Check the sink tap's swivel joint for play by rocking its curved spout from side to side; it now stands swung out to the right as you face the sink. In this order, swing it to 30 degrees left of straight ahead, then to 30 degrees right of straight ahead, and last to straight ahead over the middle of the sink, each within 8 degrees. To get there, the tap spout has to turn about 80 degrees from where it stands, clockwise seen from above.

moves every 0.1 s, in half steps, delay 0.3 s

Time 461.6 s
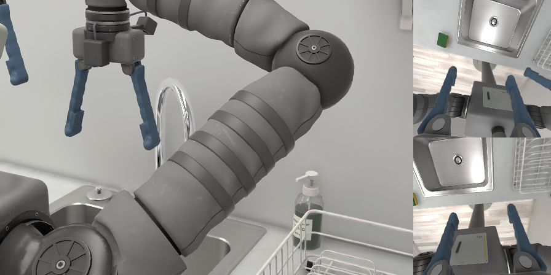C519 R466581473500600500592500462124e534542432 L412562493500600500592500462124e338533507

hold
R503502510503498501500
R510506524506496499500
R521510546512494500500
R530512570516490500500
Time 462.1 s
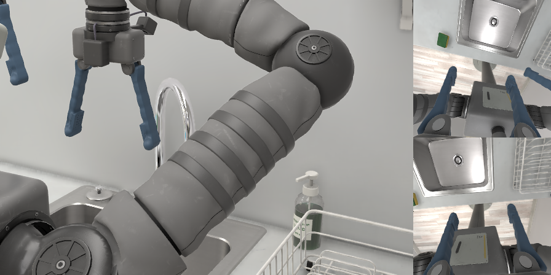C519 R466581473500600500592500462124e534542432 L412562493500600500592500462124e338533507

R541514592522486498500
R550514610528484497500
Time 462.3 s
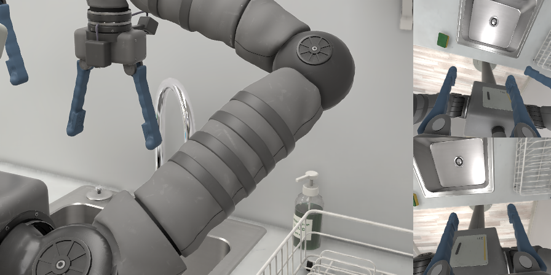C519 R467581475500600502593501463124e534543432 L412562493500600500592500462124e338533507

R556512620530482496500
R560512627532482495500
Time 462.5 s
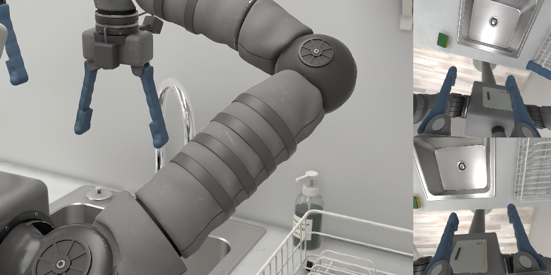C519 R469582481500600507594503466124e535544432 L412562493500600500592500462124e338533507

R561512629532482495500
R559514630534482494500
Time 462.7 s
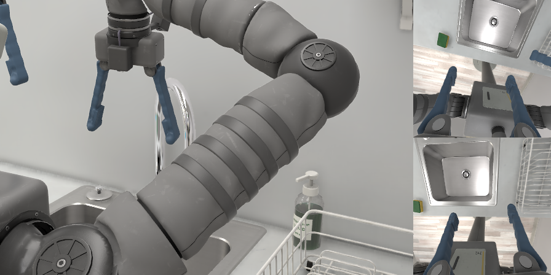C519 R473584490500599515595504471124e536545433 L412562493500600500592500462124e338533507

R556520629535482493500
R554526629534482491500
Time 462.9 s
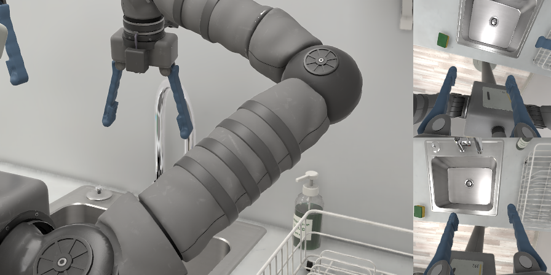C519 R479585501500597523597506476124e537547433 L412562493500600500592500462124e338533507

R549532620532482490500e516554523
R541538611530484491500
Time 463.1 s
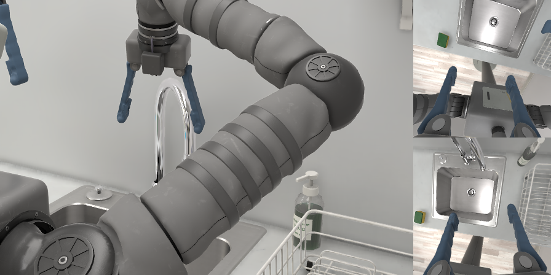C519 R484586512500595532598506482124e538550434 L412562493500600500592500462124e338533507

R533540594528486492500
R524540579524490493500
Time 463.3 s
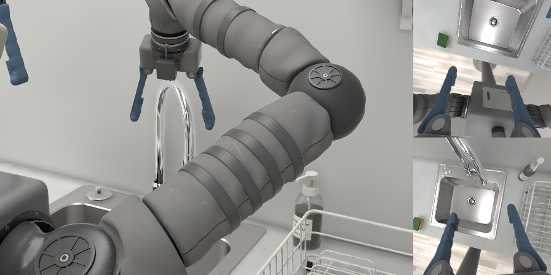C519 R488588523500591541599505488124e539553436 L412562493500600500592500462124e338533507

R516534558517492494500
R510526540513494495500
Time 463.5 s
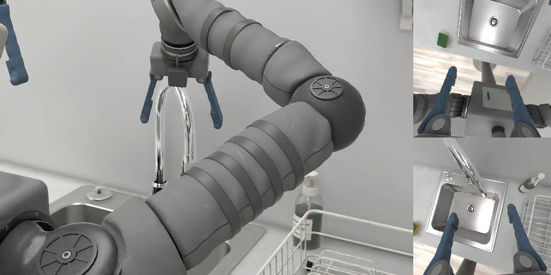C519 R492591532501588548600503493124e540558438 L412562493500600500592500462124e338533507

R505516525
R503508512
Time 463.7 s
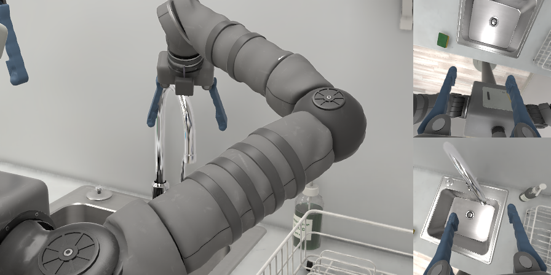C519 R494595538501585553600502496124e541562439 L412562493500600500592500462124e338533507

R500504504503500501500
hold
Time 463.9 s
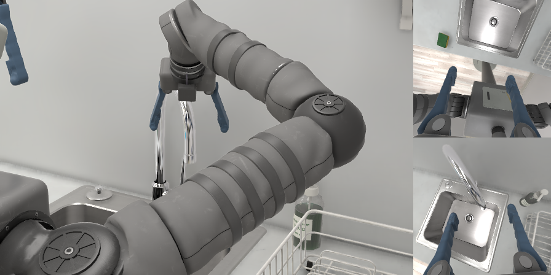C519 R494597542501583556600500498124e542565440 L412562493500600500592500462124e338533507

hold
hold
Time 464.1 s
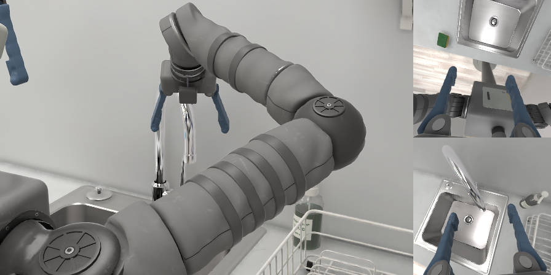C519 R495597542501582557600500498124e542565441 L412562493500600500592500462124e338533507

R501512509500500500475
R500526519500500500460
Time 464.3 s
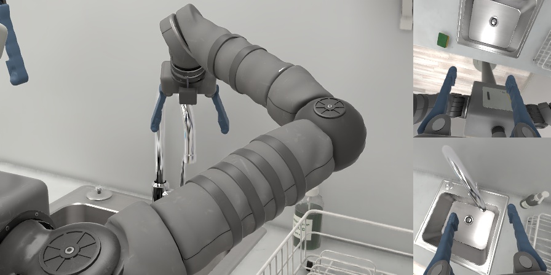C519 R495598542501582557600500498124e542566441 L412562493500600500592500462124e338533507

R500542531500500500460
R499552538500500500460
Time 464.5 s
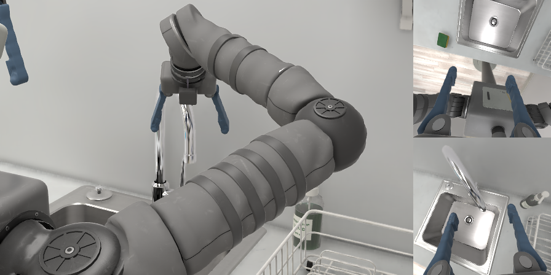C519 R495598543501582557600500498124e542566441 L412562493500600500592500462124e338533508

R500554539
R499552538500500500460
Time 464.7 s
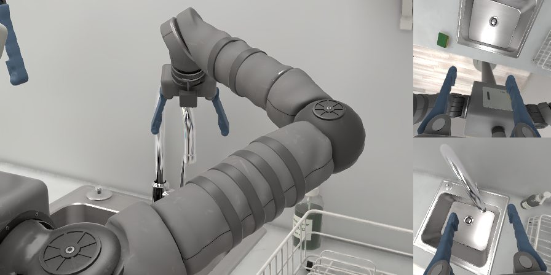C519 R495600544501582557600500498124e542567441 L412562493500600500592500462124e338533508

R501542529500500500463
R499532522
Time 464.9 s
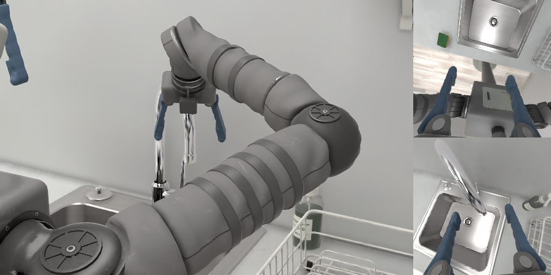C519 R495605548501582557600500498101e541569443 L412562493500600500592500462124e338533507

R501518513
hold
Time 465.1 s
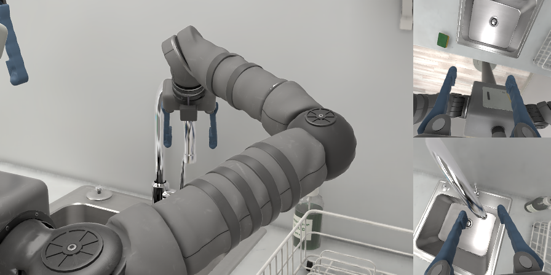C519 R495609551501582557600500498066e541571446 L412562493500600500592500462124e338533507

hold
R500500500502500499468
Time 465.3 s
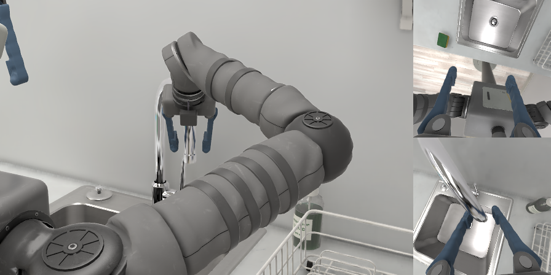C519 R495611553501582557600500498050e540573447 L412562493500600500592500462124e338533507

hold
hold
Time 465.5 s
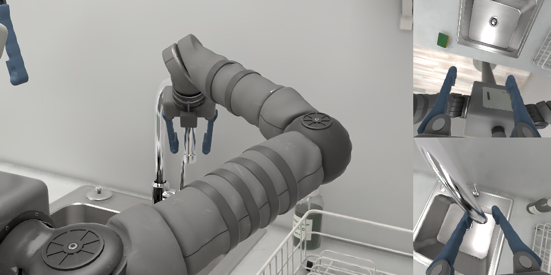C519 R495612553501582557600500498050e540573447 L412562493500600500592500462124e338533507

hold
hold
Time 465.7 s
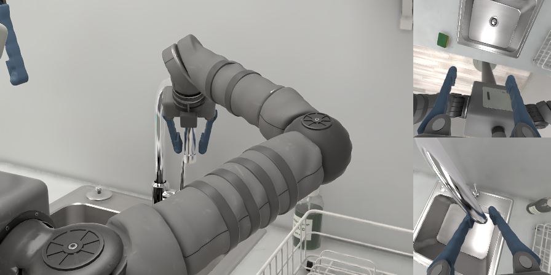C519 R495612553501582557600500498022e540573447 L412562493500600500592500462124e338533507

hold
R490500495
R475500489500502500500
R452500482500504500500
R433500477500506500500
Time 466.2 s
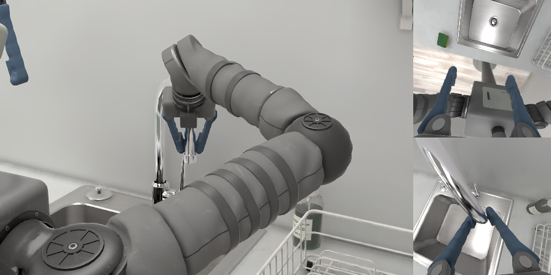C519 R495612553501582557600500499021e540574447 L412562493500600500592500462124e338533507

R412500478498506501500
R400500481498506501500e457484542
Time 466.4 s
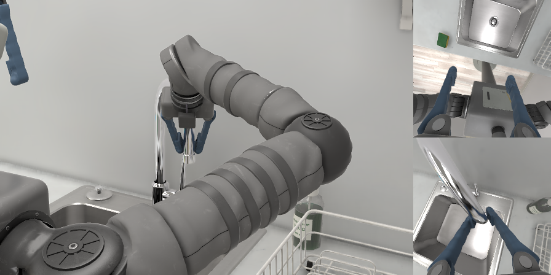C519 R493612553501582558600500498021e540573448 L412562493500600500592500462124e338533507

R391500489498506501500e445484552
R389500497498508501500e434482558
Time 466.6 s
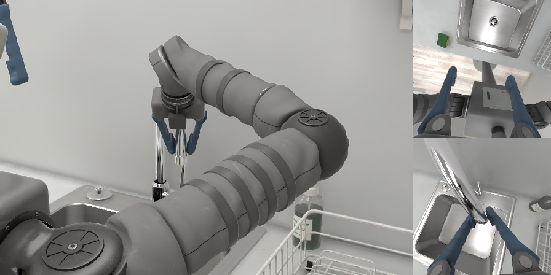C519 R489612551503582558600500496021e538572449 L412562493500600500592500462124e338533507

R387500507498508501500e422480561
R388500516497508499500e414480563
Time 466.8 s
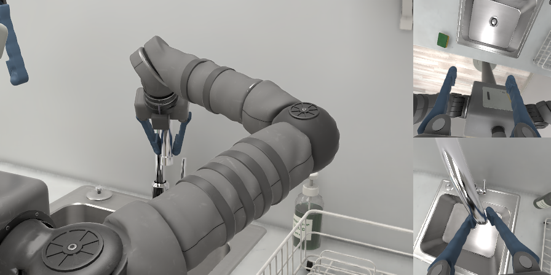C519 R481612550504582558600500494020e535571452 L412562493500600500592500462124e338533507

R390500526497506499500
R392500537498506501500
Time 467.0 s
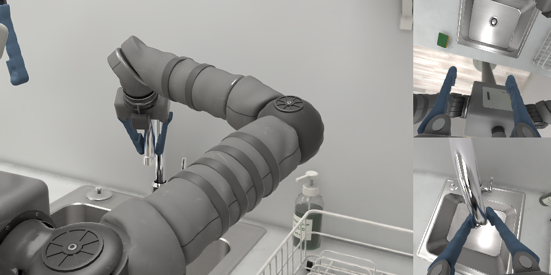C519 R472612550505581558600500491020e530569457 L412562493500600500592500462124e338533507

R398500547498508501500
R403500556498508501500
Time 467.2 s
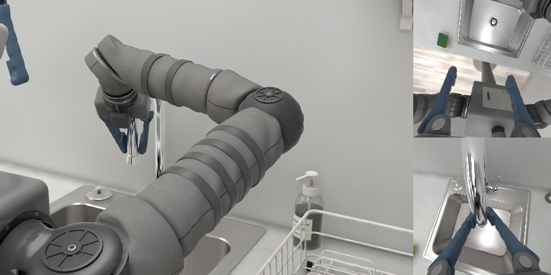C519 R463612552507582557599500488020e523568462 L412562493500600500592500462124e338533507

R416500558500506500500
R428500555501504502500
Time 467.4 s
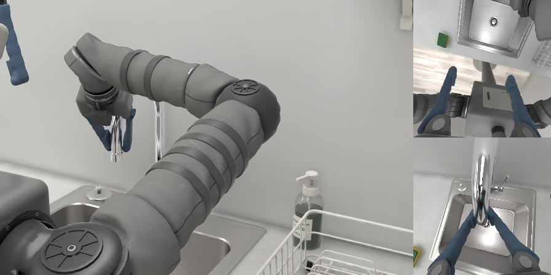C519 R455612555508582557599500486020e515567467 L412562493500600500592500462124e338533507

R445500545501504502500
R458500532e447512520
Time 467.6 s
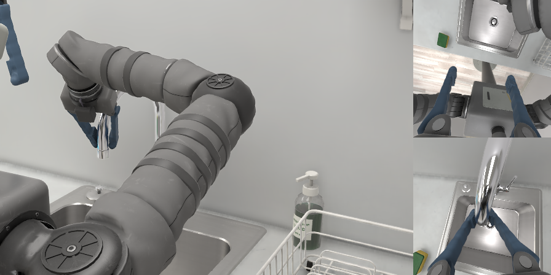C519 R447612560510582556599499483019e506566472 L412562493500600500592500462124e338533507

R473500516
hold
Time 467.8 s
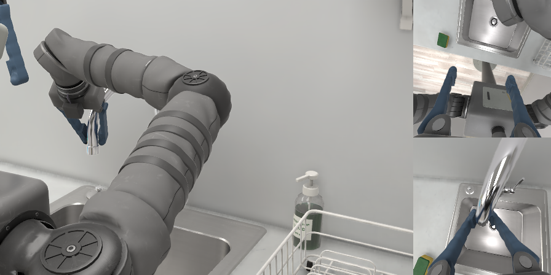C519 R442612565512582556598499481019e497566475 L412562493500600500592500462124e338533507

R487500498
hold
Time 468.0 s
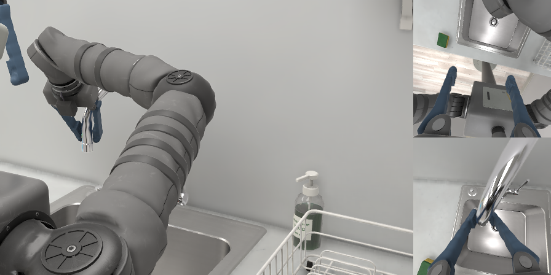C519 R439612569512582556598499479019e492566477 L412562493500600500592500462124e338533507

hold
hold
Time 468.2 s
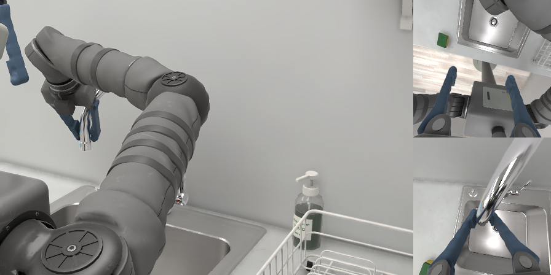C519 R438612570512582556598499479019e491567477 L412562493500600500592500462124e338533507

R498500485
R507500473498496501500
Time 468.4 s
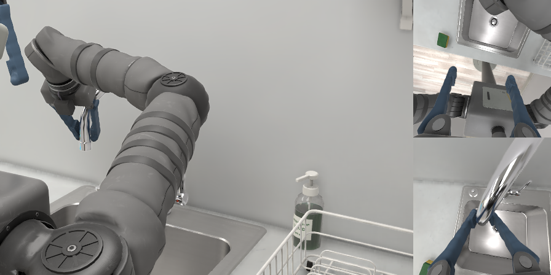C519 R438612570512582556598500479019e491567477 L412562493500600500592500462124e338533507

R522500454498494501500
R537500441498494501500
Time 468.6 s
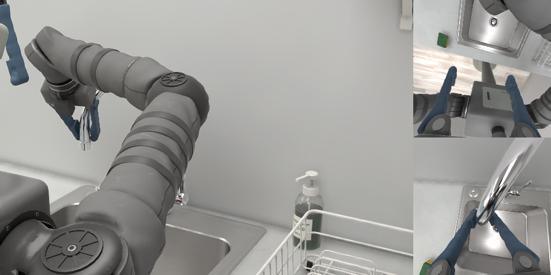C519 R438612570512582556598500479019e491567477 L412562493500600500592500462124e338533507

R554500430498492501500
R570500426498492501500
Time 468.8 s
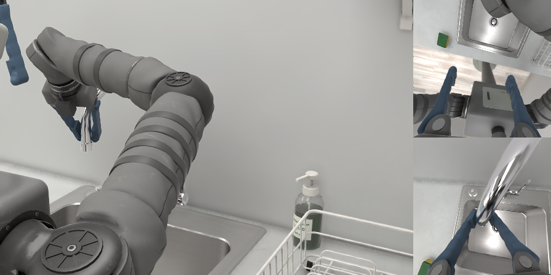C519 R439612568512582557598499480019e493567477 L412562493500600500592500462124e338533508

R582500427498490501500e608506447
R591500434497492502500e605512442
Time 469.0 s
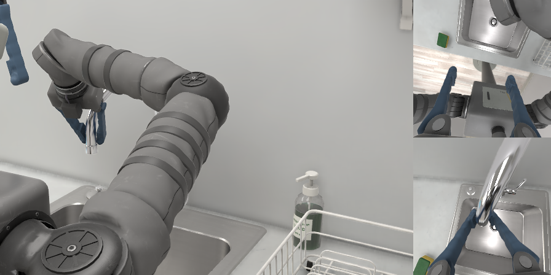C519 R443612564511581557598499482019e498566475 L412562493500600500592500462124e338533508

R597500444497492502500e601516439
R602500456496492500500
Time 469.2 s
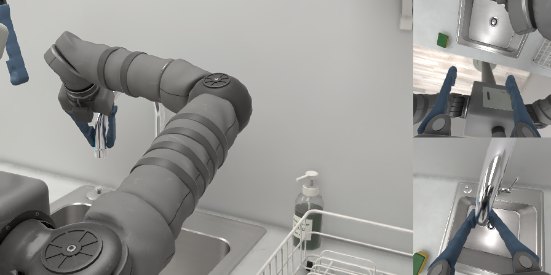C519 R449612559509581558599500485019e507566471 L412562493500600500592500462124e338533508

R596500466497492499500
R586500476497492499500
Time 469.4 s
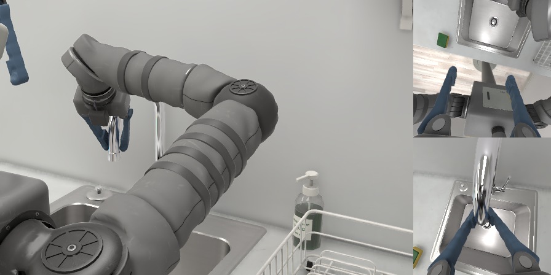C519 R457612554507581558599500488019e516567466 L412563493500600500592500462124e338533508

R567500483
R548500487
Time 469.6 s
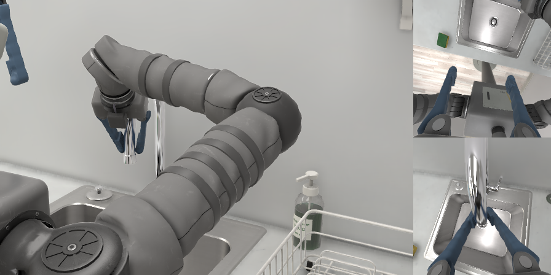C519 R466612551506581558600500490020e524568461 L412562493500600500592500462124e338533508

R529500490
hold
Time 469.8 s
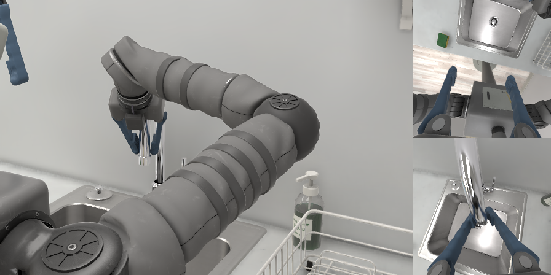C519 R473612550504581558600500493020e530569457 L412563493500600500592500462124e338533508

hold
hold
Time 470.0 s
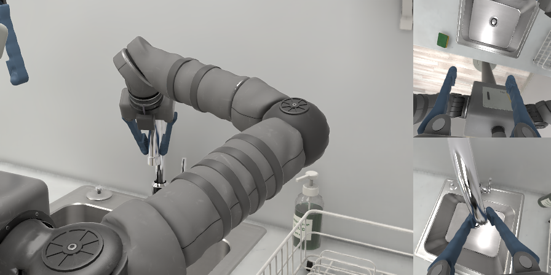C519 R477612550504581558600500494020e533570454 L412562493500600500592500462124e338533508

hold
R490500492
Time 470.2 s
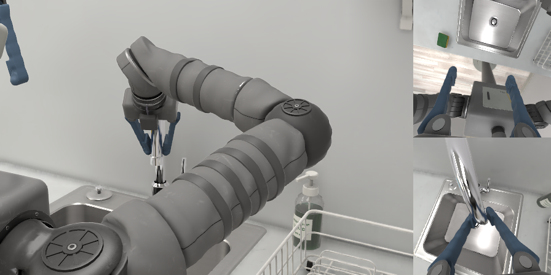C519 R478612550504581558600500494020e534570453 L412562493500600500592500462124e338533507

R479500492
R458500492498504501500
R439500495498504501500
R423500500497504499500
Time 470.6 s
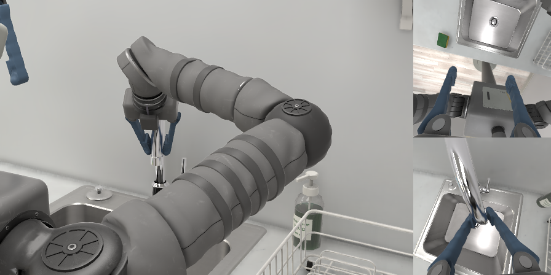C519 R478612550504581558600500493020e534570453 L412562493500600500592500462124e338533508

R414500505496506500500e438488549
R415500509
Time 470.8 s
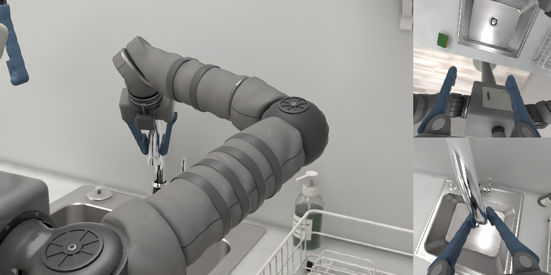C519 R476612550505581558600500492020e532570454 L412562493500600500592500462124e338533508

R424500513498504501500
R439500511498502501500
